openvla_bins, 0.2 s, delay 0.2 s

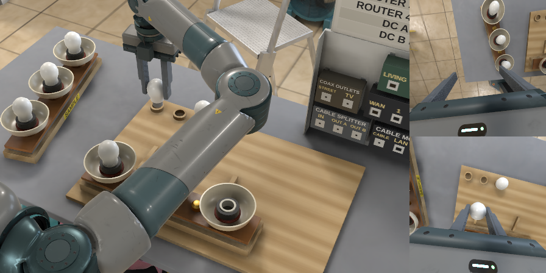R -118 -113 1389, 1 71 71, 93 26 -27, 46. L -586 -318 1355, 1 72 70, 90 29 -31, 128. Base. Camera 1917, -1 -72 -70

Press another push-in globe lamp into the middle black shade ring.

135 161 97 128 128 128 69 128 128 128 128 128 128 255 128 128 128
